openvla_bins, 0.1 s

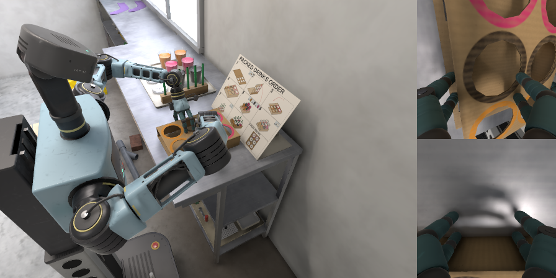R -7 90 1040, -2 71 71, -88 32 -34, 84, tips 18 -50 132, 19 50 131, -19 50 131, -19 -50 131. L -105 -57 1136, 18 90 38, 43 28 -86, 87, tips 19 52 131, 19 -52 131, -19 -52 131, -19 53 131. Base. Camera 1698, 1 -71 -70

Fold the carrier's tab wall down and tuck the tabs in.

128 128 128 128 128 128 192 128 128 128 128 128 128 128 128 128 128 128 128 128 128 129 126 127 127 165 128 128 128 128 128 128 128 128 128 128 128 128 128 128 128
